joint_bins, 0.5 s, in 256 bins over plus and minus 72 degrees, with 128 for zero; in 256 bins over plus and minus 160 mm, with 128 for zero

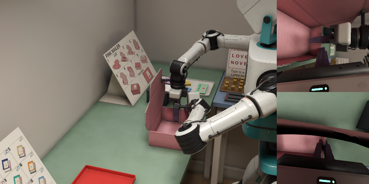R joints 81 33 -95 103 -101 85 -107, 434 -133 28, 1 -6 -100, -3 -100 6, 11. L joints 65 32 -98 121 16 -32 142, 386 -121 92, 33 -82 -47, 18 -43 88, 0. Torso joints 352. Base. Camera 155 1489 969, 25 -86 -44, -96 -27 -1

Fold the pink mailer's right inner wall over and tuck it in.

126 128 127 126 126 126 127 17 123 129 128 125 124 132 127 0 127 128 128 128
